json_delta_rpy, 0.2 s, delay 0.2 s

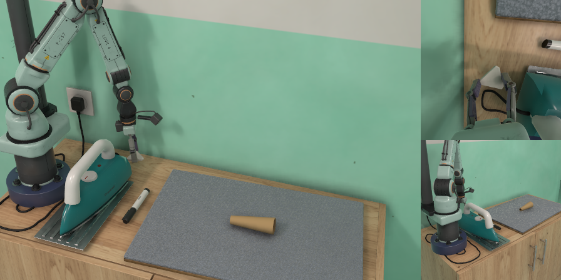R 204 178 53, 9 3 -100, 38 -92 0, 43. Camera 765 -887 864, -25 80 -54, 95 31 2

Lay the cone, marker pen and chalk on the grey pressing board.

{"arm": {"grip": 0.36}}
